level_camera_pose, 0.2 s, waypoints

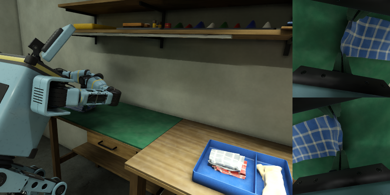R -433 466 1341, -6 99 8, 87 9 -49, 2. L -372 466 1432, -7 100 0, -84 -6 54, 2. Base. Camera 513, 1 27 96, 100 -5 0
R392616585494599508587509451002 L407617608493600500416494554002 B500500500

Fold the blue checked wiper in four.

R391611586496599512589509456000 L405611609492600495412496548000
